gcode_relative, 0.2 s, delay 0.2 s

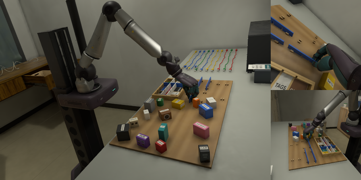R 598 135 813, 0 0 -100, 100 0 0, 0, tips 15 40 124, 23 54 125, 6 54 126, -10 41 57, -21 39 55. Base. Camera 861 -785 1300, -49 77 -40, 87 47 -17

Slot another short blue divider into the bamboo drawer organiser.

G91 G1 X0.0 Y-0.1 Z17.8
